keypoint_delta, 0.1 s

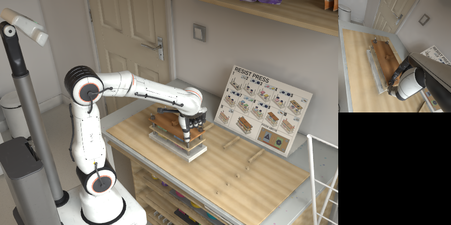R 23 1040 1366, -1 100 1, 11 0 99, 14, tips 21 38 177, 22 85 178, 9 62 105, -14 57 94, -30 56 85. Base. Camera 1185, -3 56 83, 100 5 0

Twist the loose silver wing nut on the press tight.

R499500500497500507507501491t500507498i501493498m500500499r500500499l501500498 B500500500
